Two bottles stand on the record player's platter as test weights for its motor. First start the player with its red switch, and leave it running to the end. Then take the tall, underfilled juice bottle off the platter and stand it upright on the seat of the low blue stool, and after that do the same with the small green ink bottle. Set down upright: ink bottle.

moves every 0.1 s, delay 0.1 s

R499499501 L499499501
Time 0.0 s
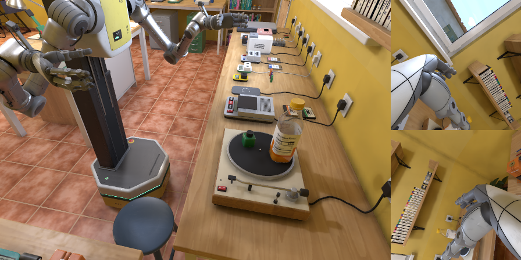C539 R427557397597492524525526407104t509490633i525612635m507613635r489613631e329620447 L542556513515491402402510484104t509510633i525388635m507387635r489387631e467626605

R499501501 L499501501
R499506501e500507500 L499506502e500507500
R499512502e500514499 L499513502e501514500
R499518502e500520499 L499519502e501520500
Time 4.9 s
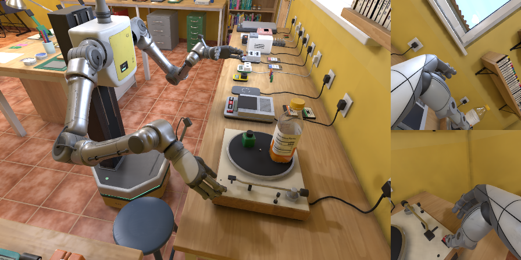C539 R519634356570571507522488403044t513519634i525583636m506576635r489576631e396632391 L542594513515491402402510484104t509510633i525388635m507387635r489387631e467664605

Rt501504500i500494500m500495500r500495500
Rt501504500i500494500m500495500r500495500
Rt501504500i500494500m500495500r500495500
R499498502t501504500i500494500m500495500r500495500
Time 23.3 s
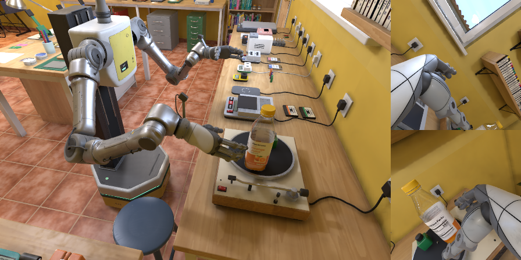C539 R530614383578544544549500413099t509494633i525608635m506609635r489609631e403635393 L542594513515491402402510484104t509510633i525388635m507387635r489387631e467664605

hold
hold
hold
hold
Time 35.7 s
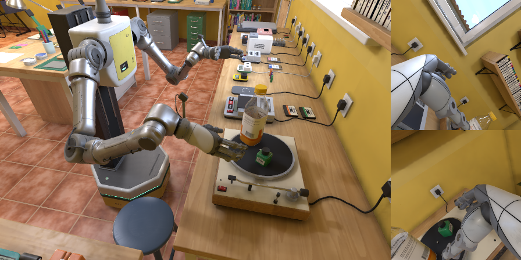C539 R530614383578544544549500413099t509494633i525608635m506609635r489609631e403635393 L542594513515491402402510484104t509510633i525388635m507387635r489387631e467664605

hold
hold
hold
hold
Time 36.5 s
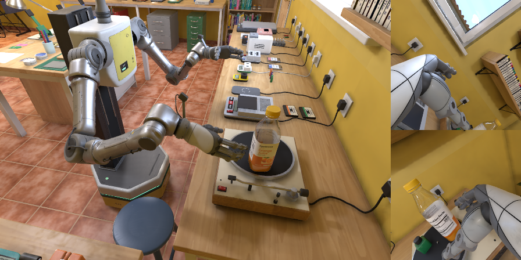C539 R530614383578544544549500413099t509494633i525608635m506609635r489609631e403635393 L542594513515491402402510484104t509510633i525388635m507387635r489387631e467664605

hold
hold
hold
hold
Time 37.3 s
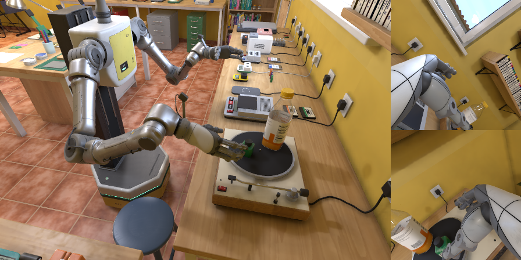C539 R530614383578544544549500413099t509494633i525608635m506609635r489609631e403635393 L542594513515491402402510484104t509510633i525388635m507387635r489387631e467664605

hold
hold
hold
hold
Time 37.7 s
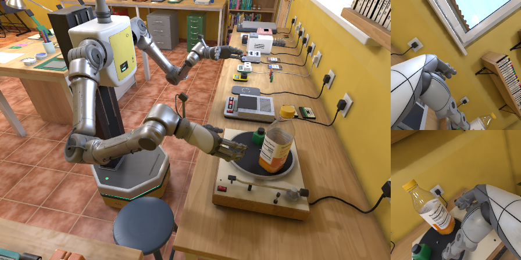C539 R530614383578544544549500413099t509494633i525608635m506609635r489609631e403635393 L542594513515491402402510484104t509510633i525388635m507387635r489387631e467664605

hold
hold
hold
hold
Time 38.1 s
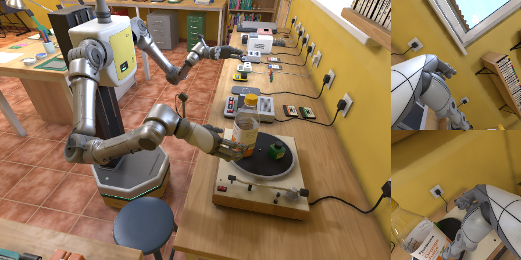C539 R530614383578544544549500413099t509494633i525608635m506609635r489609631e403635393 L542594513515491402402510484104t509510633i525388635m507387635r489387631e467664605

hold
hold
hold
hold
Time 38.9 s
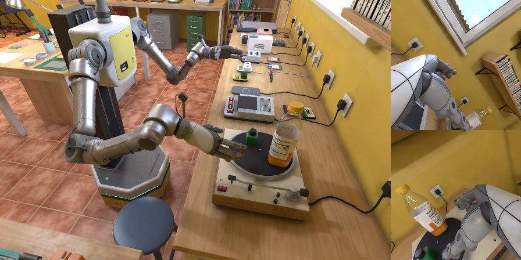C539 R530614383578544544549500413099t509494633i525608635m506609635r489609631e403635393 L542594513515491402402510484104t509510633i525388635m507387635r489387631e467664605

hold
hold
hold
hold
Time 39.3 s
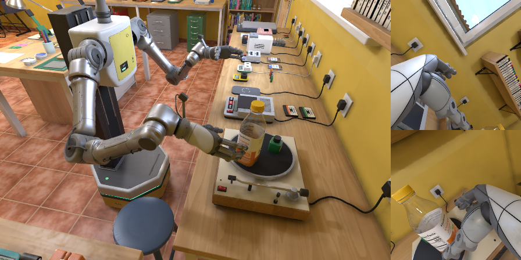C539 R530614383578544544549500413099t509494633i525608635m506609635r489609631e403635393 L542594513515491402402510484104t509510633i525388635m507387635r489387631e467664605

hold
hold
hold
hold
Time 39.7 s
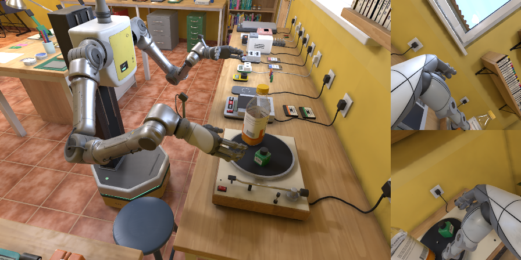C539 R530614383578544544549500413099t509494633i525608635m506609635r489609631e403635393 L542594513515491402402510484104t509510633i525388635m507387635r489387631e467664605

hold
hold
Rt500499500i500498501m500502500r500502500
Rt499496500i500508498m500508499r498508498
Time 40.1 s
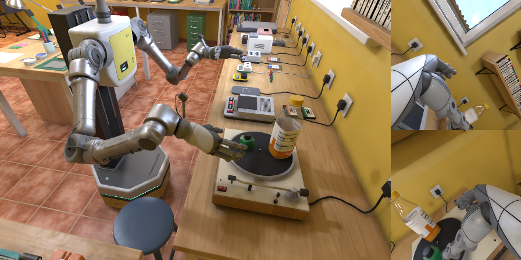C539 R530614383578544544549500413099t509493633i525608635m506609635r489609631e403635393 L542594513515491402402510484104t509510633i525388635m507387635r489387631e467664605

Ri500508498
Rt499494498i500508497m500508498r498508498
Rt499495498i501508497m500508498r499508497
Ri501507497m500508498r499508497
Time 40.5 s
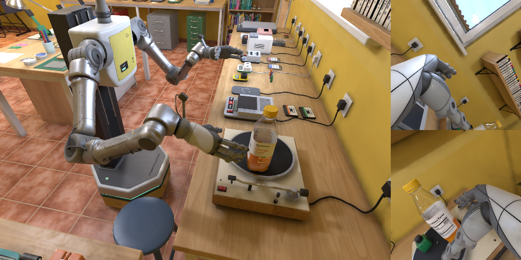C539 R530614383578544544549500413104t508488632i525616633m506618634r487619629e403635393 L542594513515491402402510484104t509510633i525388635m507387635r489387631e467664605

Ri501507497m500508498r499508497
Ri500506497m500507498r499507497
Rt500501500i500507496m499506498r500506497
Ri500506497m499504499r500505498
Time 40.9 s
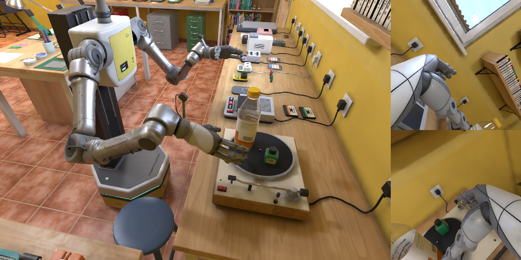C539 R530614383578544544549500413104t508485631i526626629m506629631r486629625e403635393 L542594513515491402402510484104t509510633i525388635m507387635r489387631e467664605

Rt500502501i501507496m500503499
Rt500503501i501506496m500503500r500502499
Rt500501501i500503498r500503499
Rt500499500i500503498m500502500
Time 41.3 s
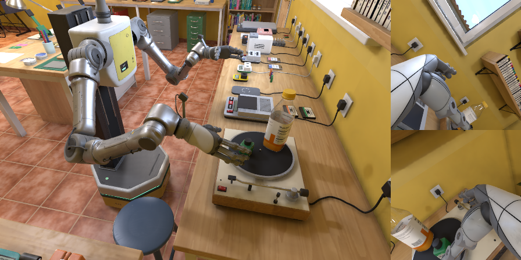C539 R530614383578544544549500413104t508487632i527632625m506633630r486633623e403635393 L542594513515491402402510484104t509510633i525388635m507387635r489387631e467664605

Rm500503499
R501498502t500498499r500501499
R504497504499499500500i500503498m500503499
R509497507
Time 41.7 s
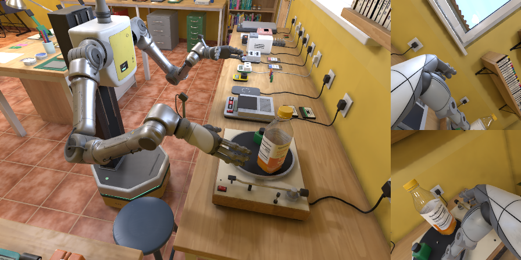C539 R531614383578544544549500413104t508485631i527634624m506636629r486636622e404635393 L542594513515491402402510484104t509510633i525388635m507387635r489387631e467664605

R513496509498499499500t500501501i500503498m500502500e516501504
R513496510497498499500t500502501m500502500e516501504
R510496509t500501501m500502500
R506497506t500499500m500502500
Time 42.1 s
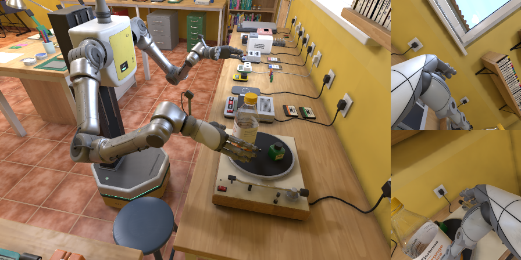C539 R536613386577545545551497414104t508486632i527637622m506639629r486637621e409635394 L542594513515491402402510484104t509510633i525388635m507387635r489387631e467664605

R502498503499500500500m500502499
hold
hold
hold
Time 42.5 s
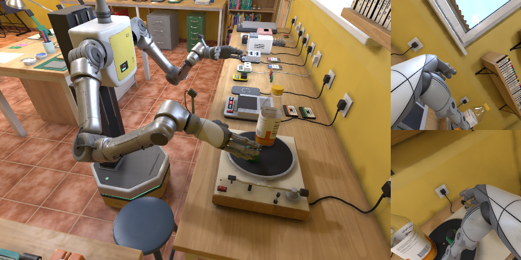C539 R537612387577545544551496414104t508485631i527637622m506641628r486637621e410635394 L542594513515491402402510484104t509510633i525388635m507387635r489387631e467664605

hold
hold
hold
hold
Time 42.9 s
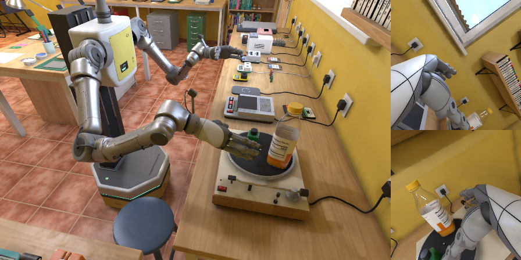C539 R537612387577545544551496414104t508485631i527637622m506642628r486637621e410635394 L542594513515491402402510484104t509510633i525388635m507387635r489387631e467664605

hold
hold
hold
hold
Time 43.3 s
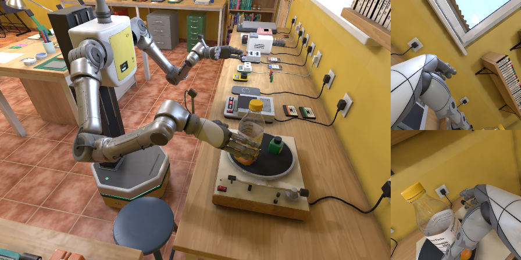C539 R537612387577545544551496414104t508485631i527637622m506642628r486637621e410635394 L542594513515491402402510484104t509510633i525388635m507387635r489387631e467664605

hold
hold
hold
hold
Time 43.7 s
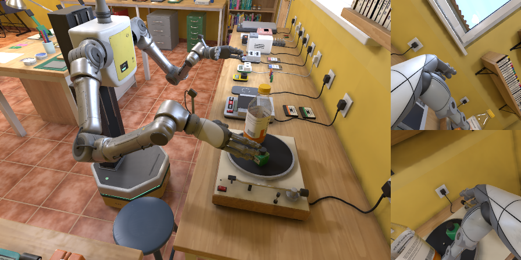C539 R537612387577545544551496414104t508485631i527637622m506642628r486637621e410635394 L542594513515491402402510484104t509510633i525388635m507387635r489387631e467664605

hold
hold
hold
hold
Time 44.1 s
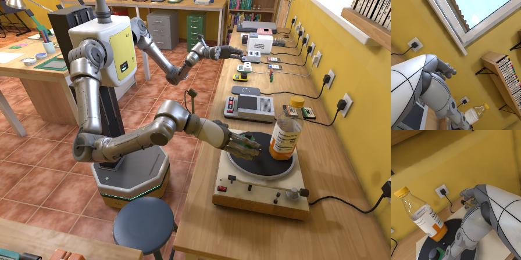C539 R537612387577545544551496414104t508485631i527637622m506642628r486637621e410635394 L542594513515491402402510484104t509510633i525388635m507387635r489387631e467664605

hold
hold
hold
hold
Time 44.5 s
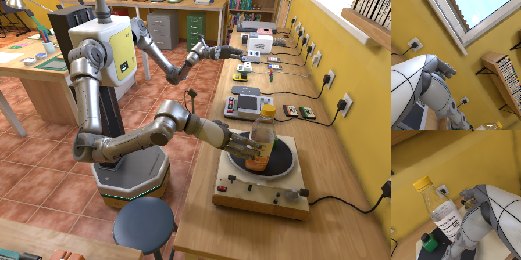C539 R537612387577545544551496414104t508485631i527637622m506642628r486637621e410635394 L542594513515491402402510484104t509510633i525388635m507387635r489387631e467664605

hold
hold
hold
hold
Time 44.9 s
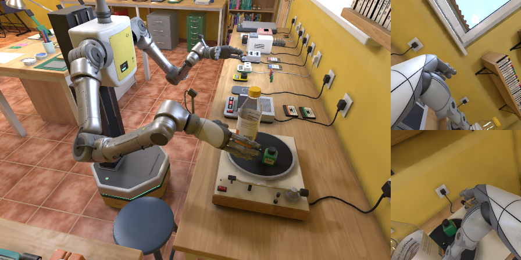C539 R537612387577545544551496414104t508485631i527637622m506642628r486637621e410635394 L542594513515491402402510484104t509510633i525388635m507387635r489387631e467664605

hold
hold
R489498495t501505502i499489507m501483506r503485507
R480498490t501508503i498473514m501467508r503477510
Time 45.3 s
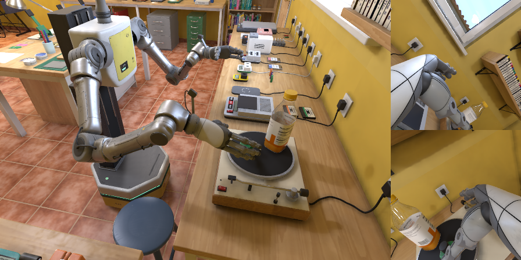C539 R537612387577545544552496414104t508485631i527637622m506641628r486636622e408634394 L542594513515491402402510484104t509510633i525388635m507387635r489387631e467664605

R483498492t501508502i498474512m501471505r502480508
Ri499483506r501488503
Rt500502501i500497501m500499500r500493501
Rt499496499i500499500m500499500r500499500
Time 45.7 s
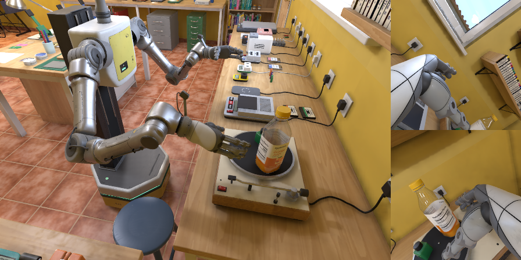C539 R532612384577545544551496414099t509493634i525609635m507609635r489612631e404634393 L542594513515491402402510484104t509510633i525388635m507387635r489387631e467664605

Rt500498500m500499500r500498500
Rm500499500
Rt500507502i500496501m500498501
Rt500514503i500492502m500496501
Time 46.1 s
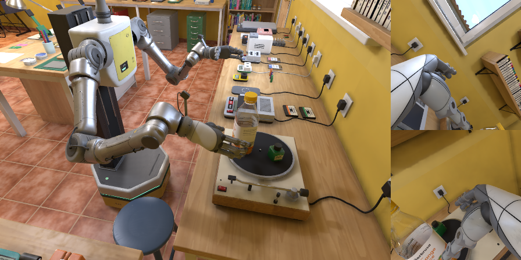C539 R532612384577545544551496414101t509491633i525608635m507609635r489609631e404634393 L542594513515491402402510484104t509510633i525388635m507387635r489387631e467664605

Rt500518503i500490502m500495500
Rt500496499i500504499m500502500
hold
hold
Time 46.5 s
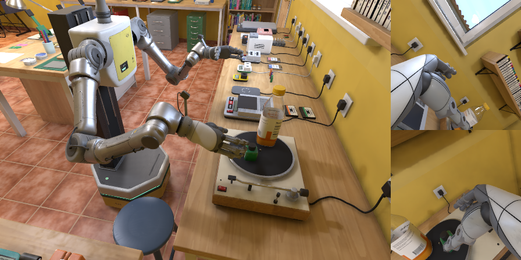C539 R532612384577545544551496414088t510501636i525604637m507607636r489609631e404634393 L542594513515491402402510484104t509510633i525388635m507387635r489387631e467664605

hold
hold
hold
hold
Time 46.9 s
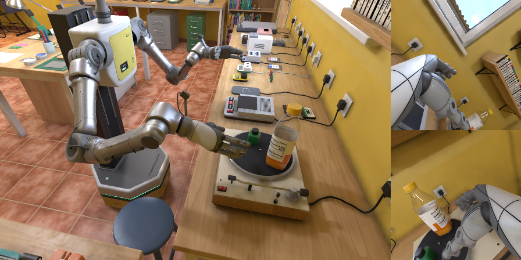C539 R532612384577545544551496414099t509494634i525609635m507609636r489609631e404634393 L542594513515491402402510484104t509510633i525388635m507387635r489387631e467664605

hold
hold
hold
hold
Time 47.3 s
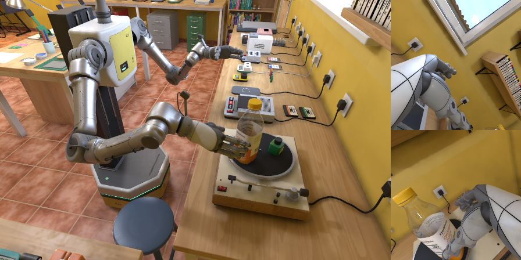C539 R532612384577545544551496414099t509493634i525609635m507609636r489609631e404634393 L542594513515491402402510484104t509510633i525388635m507387635r489387631e467664605

hold
hold
hold
hold
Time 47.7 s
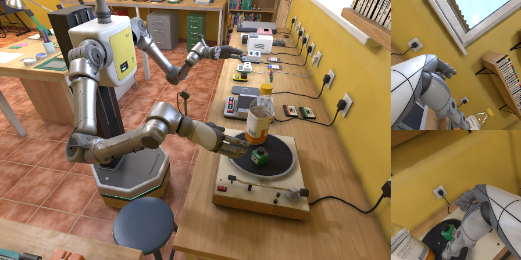C539 R532612384577545544551496414099t509493634i525609635m507609636r489609631e404634393 L542594513515491402402510484104t509510633i525388635m507387635r489387631e467664605

hold
hold
hold
hold
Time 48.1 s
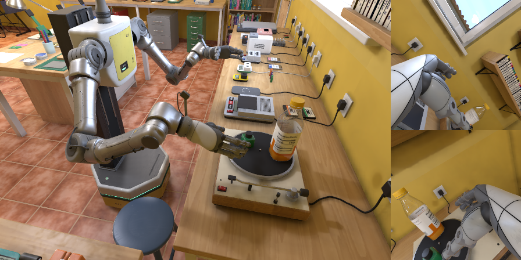C539 R532612384577545544551496414099t509493634i525609635m507609636r489609631e404634393 L542594513515491402402510484104t509510633i525388635m507387635r489387631e467664605

hold
hold
hold
hold
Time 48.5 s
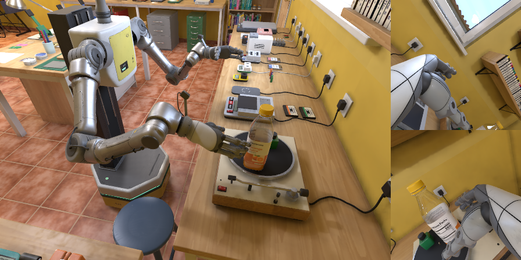C539 R532612384577545544551496414099t509493634i525609635m507609636r489609631e404634393 L542594513515491402402510484104t509510633i525388635m507387635r489387631e467664605

hold
hold
hold
hold
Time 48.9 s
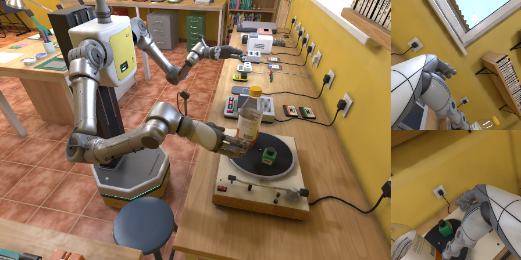C539 R532612384577545544551496414099t509493634i525609635m507609636r489609631e404634393 L542594513515491402402510484104t509510633i525388635m507387635r489387631e467664605

hold
hold
hold
hold
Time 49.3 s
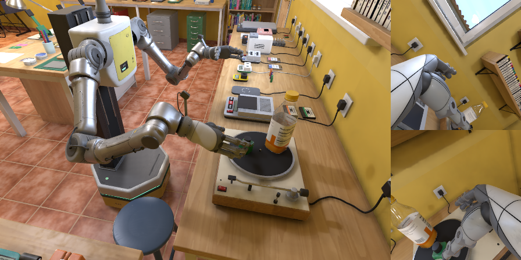C539 R532612384577545544551496414099t509493634i525609635m507609636r489609631e404634393 L542594513515491402402510484104t509510633i525388635m507387635r489387631e467664605

hold
hold
hold
hold
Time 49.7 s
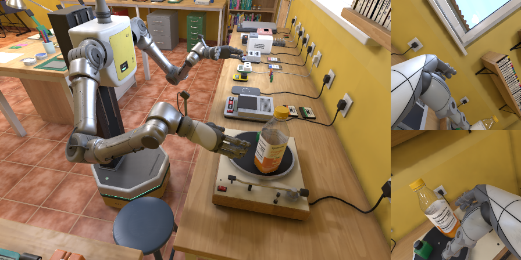C539 R532612384577545544551496414099t509493634i525609635m507609636r489609631e404634393 L542594513515491402402510484104t509510633i525388635m507387635r489387631e467664605

hold
hold
hold
hold
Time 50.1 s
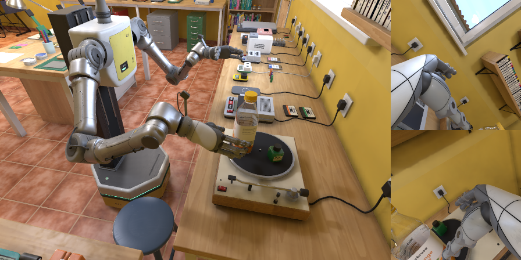C539 R532612384577545544551496414099t509493634i525609635m507609636r489609631e404634393 L542594513515491402402510484104t509510633i525388635m507387635r489387631e467664605

hold
hold
hold
hold
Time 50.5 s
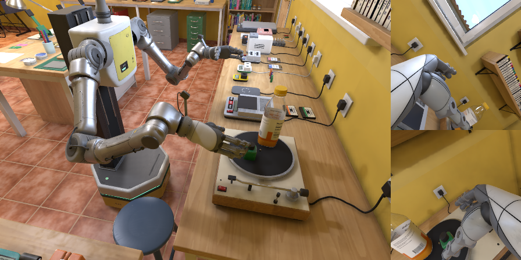C539 R532612384577545544551496414099t509493634i525609635m507609636r489609631e404634393 L542594513515491402402510484104t509510633i525388635m507387635r489387631e467664605

hold
hold
hold
hold
